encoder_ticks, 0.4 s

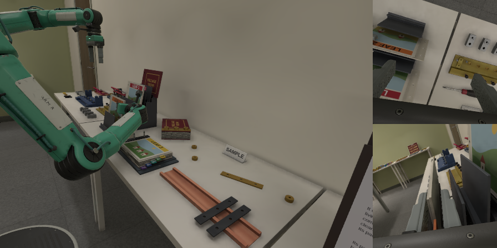R joints 25 23 -38 91 -63 50 -68, 578 11 150, 10 99 0, 97 -10 -21, 18. L joints 111 44 -99 108 106 -92 62, 543 199 363, 0 0 -100, 0 100 0, 110. Torso joints 692. Base. Camera 97 -930 395, 69 66 -31, 71 -71 6
2336,2314,1619,3079,1332,2612,1269,18,3315,2554,925,3273,3257,1007,2757,110,692,0,0,2048

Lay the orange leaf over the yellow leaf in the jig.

2339,2310,1615,3078,1328,2608,1272,18,3315,2554,925,3274,3257,1007,2757,110,692,0,0,2048
